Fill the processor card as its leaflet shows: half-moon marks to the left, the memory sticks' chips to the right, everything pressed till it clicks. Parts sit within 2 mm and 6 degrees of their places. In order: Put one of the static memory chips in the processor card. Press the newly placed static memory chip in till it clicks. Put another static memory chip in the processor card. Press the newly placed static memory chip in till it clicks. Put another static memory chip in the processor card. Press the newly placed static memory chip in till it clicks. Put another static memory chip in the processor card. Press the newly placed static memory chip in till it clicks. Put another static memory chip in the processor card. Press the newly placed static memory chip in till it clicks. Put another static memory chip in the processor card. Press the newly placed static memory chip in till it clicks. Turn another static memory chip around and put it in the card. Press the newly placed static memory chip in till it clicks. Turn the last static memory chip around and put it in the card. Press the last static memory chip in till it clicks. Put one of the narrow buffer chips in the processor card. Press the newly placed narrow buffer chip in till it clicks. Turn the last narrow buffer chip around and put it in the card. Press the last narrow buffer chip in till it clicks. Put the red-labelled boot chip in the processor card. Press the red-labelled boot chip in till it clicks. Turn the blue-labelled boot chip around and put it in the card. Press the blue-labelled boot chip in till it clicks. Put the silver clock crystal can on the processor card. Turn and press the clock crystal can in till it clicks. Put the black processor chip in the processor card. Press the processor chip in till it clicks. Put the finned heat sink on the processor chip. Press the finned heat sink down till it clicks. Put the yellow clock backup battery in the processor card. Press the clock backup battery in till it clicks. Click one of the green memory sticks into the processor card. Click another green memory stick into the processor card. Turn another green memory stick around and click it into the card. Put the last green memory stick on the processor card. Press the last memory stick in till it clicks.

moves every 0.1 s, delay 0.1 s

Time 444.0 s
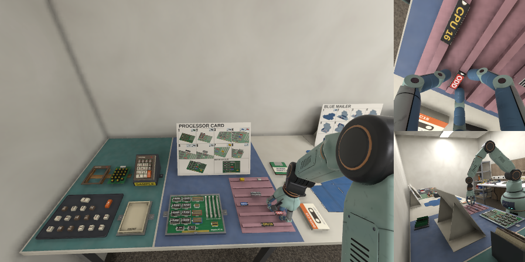C534 R593670333500600500497500600032t500476647i521512646m479512646e570538285

Rt500505500i496498500m504498500
hold
Rt500505500i496498500m504498500
Rt500505500i496498500m504497500
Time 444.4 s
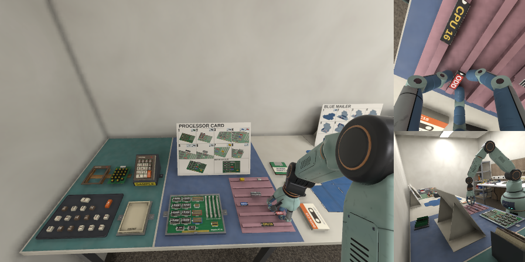C534 R593670333500600500497500600025t500480647i518510646m482511646e570538285

Rt500500499i498499500m504497500
Rt500502499i498499499m502498499
Rm501499499
hold
hold
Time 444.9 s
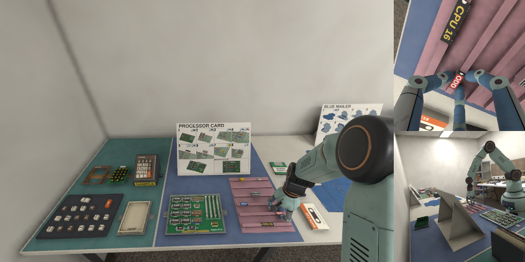C534 R593670333500600500497500600022t500481647i516510646m484510646e570538285

R500496500
R499490501
R497484501
R493479500
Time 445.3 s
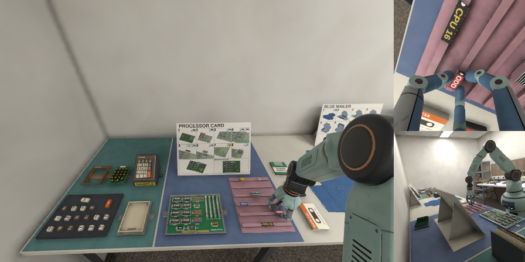C535 R592667333500600500497500600022t500481647i516510646m484510646e570537284

R485478500
R475480500
R463488501
R453496501
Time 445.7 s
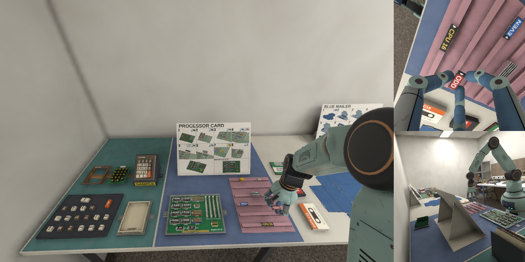C534 R584658333501600500497500600022t500481647i516510646m484510646e565532279

R445500501
R439500501
R437500500
R436500500
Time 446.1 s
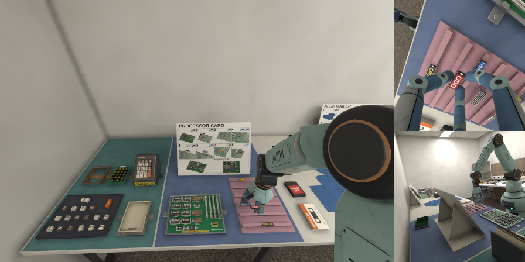C534 R559658333501600500497500600022t500481647i516510646m484510646e556530277

R436500501
R437500501
R437500501
R438500501
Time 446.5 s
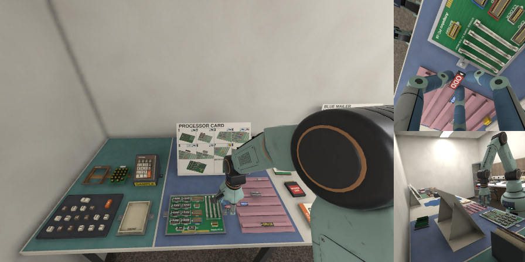C534 R531658334501600500497500600022t500481647i516510646m484510646e546531277

R442500501
R450501501500499501500
R460505501
R470510501
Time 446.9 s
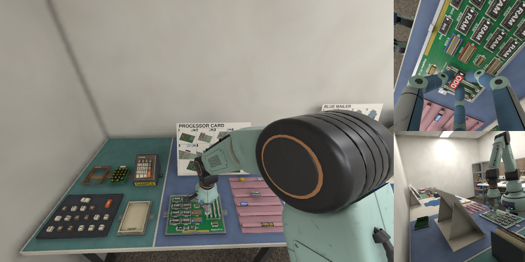C534 R508658334501600500496500600022t500481647i516510646m484510646e536533279

R482511500
R490510500
R496508500
R499506500
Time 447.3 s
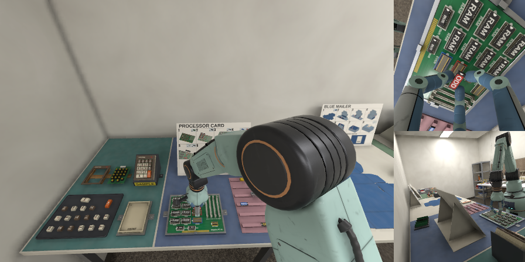C534 R500663334500600500496500600022t500481647i516510646m484510646e530537282

R500503500
hold
hold
R501502500
R501505500
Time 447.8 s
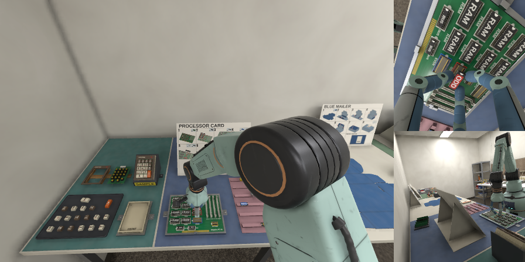C534 R500664334500600500496500600022t500481647i516510646m484510646e530538283

R501506500
R501506500
R501505500
R500504500i500499500
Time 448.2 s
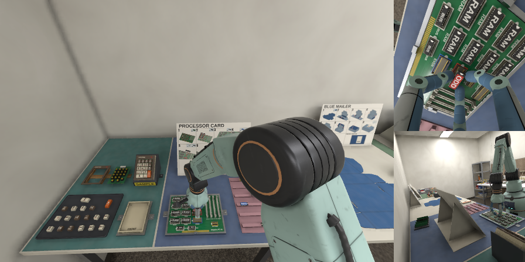C534 R500666334500600500496500600022t500481647i516510646m484510646e530539284

Rt500501500m500499500
Rt500499500i501501500m499501500
Rt500497500i502502500m497502500
Rm498501500
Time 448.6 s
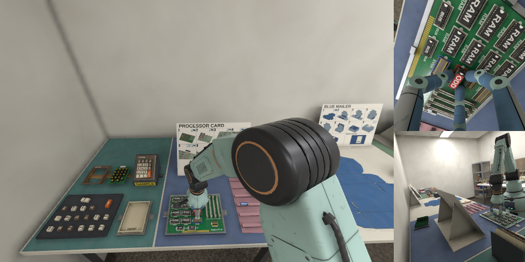C534 R500667334500600500496500600023t500480647i517511646m483510646e529540285

Ri501500500
R500499500i501500500m499500500
R500495500
R500492500i501500500
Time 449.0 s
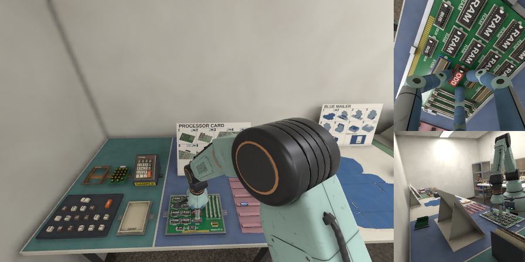C534 R500667334500600500496500600028t500478647i518512646m482511646e529539284

R500494500
hold
hold
R500500498t500507500i496497500m505497500
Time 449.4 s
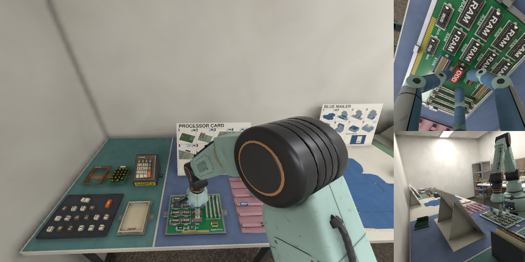C534 R500665334500600500496500600028t500478647i519512646m481512646e530538283

R500500497t500506500m504497500
Rt500506500m504497500
Rt500506500i496497500m504497500
Rt500506500i496498500m504497500
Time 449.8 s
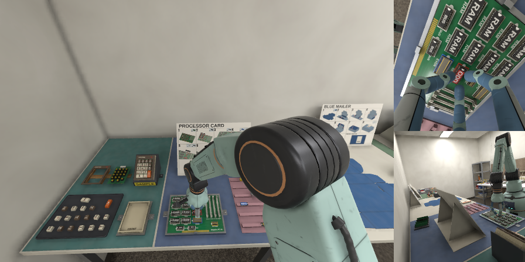C534 R500665333500600500496500600018t500484647i515509646m485509647e530538283

Rt500506500i496498500m504497500
Rt500506500i496498500m505498500
Rt500506500i496497500m505498500
Ri496497500m505498500
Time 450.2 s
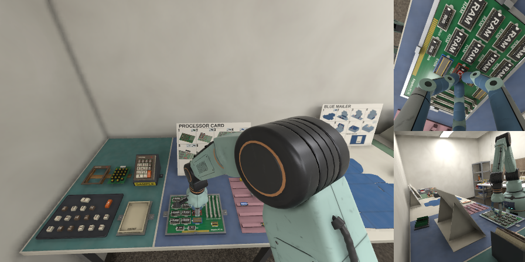C534 R500665333500600500496500600005t500492647i511506647m490506647e530538283

Ri496497500m505497500
R500502500t500502499i495497499m505497499
R500505500t500503499i498499499m502498499
R500507500t500506497i495497497m506496496
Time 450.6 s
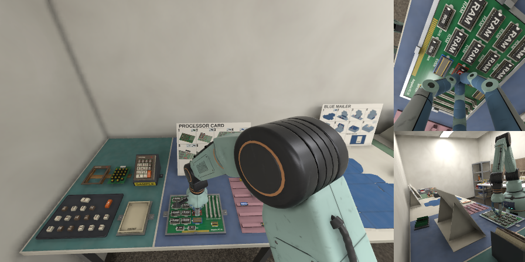C534 R500665333500600500496500600000t500494648i508504647m493505648e530538283

R500508499t500508496i493496495m508495495
R500509500t500511494i488493492m513492492
R500511500t500513493i486491491m515490490
R500512500
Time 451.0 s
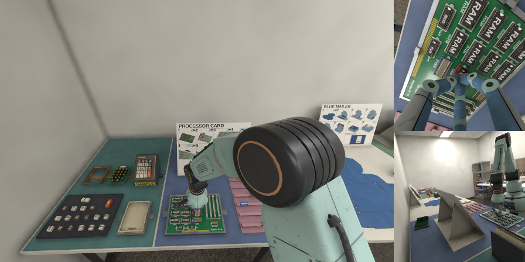C534 R500666333500600500496500600000t500495647i507504646m494505647e529539284

R500512501
hold
hold
R500503501
R500494501t500511494m513490491
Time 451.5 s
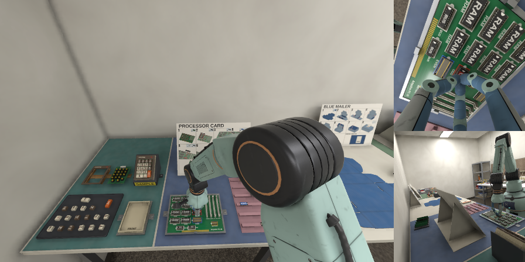C534 R500666334500600500496500600000t500496646i507504646m495505646e529539285

R502484501t500504496i493495494m507494494
R507478501t500491499i505503499m494502499
R514484502t500482500i514508500m486507500
R521491504t500483501m485508501
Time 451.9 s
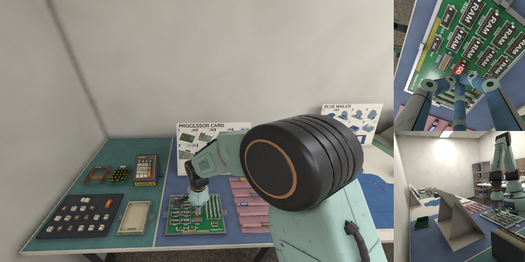C534 R502660333500600500496500600000t500493646i508504645m493504645e532536281

R531496506
R540499507i505503501
R547500509
R553500510
